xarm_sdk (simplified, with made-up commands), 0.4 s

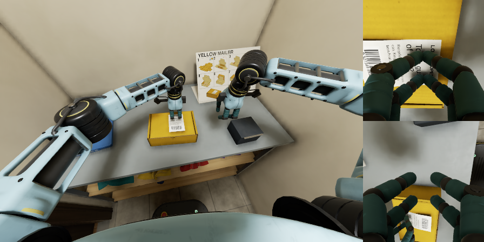R 449 -222 1010, 18 0 -98, -98 -1 -18, 17, tips 19 -17 131, 19 17 131, -19 17 131, -19 -17 131. L 533 -21 915, 0 0 -100, 100 0 0, 0, tips 19 5 131, 19 -7 131, -19 -5 131, -19 7 131. Base. Head -6 52. Camera 126 -9 1394, 61 -6 -79, -10 -99 0
right.set_servo_cartesian([449.4, -221.7, 1010.3, -169.9, 0.1, -89.6])
right.set_gripper_position(130)
right.move_thumb(18.7, -16.7, 130.9)
right.move_index(18.6, 16.7, 130.7)
right.move_middle(-18.6, 17.5, 131.4)
right.move_ring(-18.6, -16.6, 131.2)
left.set_servo_cartesian([533.1, -21.1, 915.2, 179.9, -0.1, 89.9])
left.set_gripper_position(0)
left.move_thumb(19.0, 5.0, 130.9)
left.move_index(18.6, -7.0, 131.4)
left.move_middle(-18.6, -5.4, 131.3)
left.move_ring(-18.6, 6.9, 130.9)
base.move(0.0, 0.0, 0.0)
head.move(-5.9, 52.0)

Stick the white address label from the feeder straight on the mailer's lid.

right.set_servo_cartesian([451.4, -221.8, 1009.3, -169.9, 0.1, -89.6])
right.set_gripper_position(131)
right.move_thumb(18.7, -16.5, 130.3)
right.move_index(18.6, 15.8, 130.2)
right.move_middle(-18.6, 17.8, 131.5)
right.move_ring(-18.6, -16.6, 130.6)
left.set_servo_cartesian([527.2, -20.2, 925.8, 180.1, -0.1, 89.9])
left.move_thumb(18.0, -20.1, 114.9)
left.move_index(18.6, 30.1, 103.4)
left.move_middle(-18.6, 30.7, 103.2)
left.move_ring(-18.6, -28.3, 104.9)
base.move(-0.1, 0.0, 0.0)
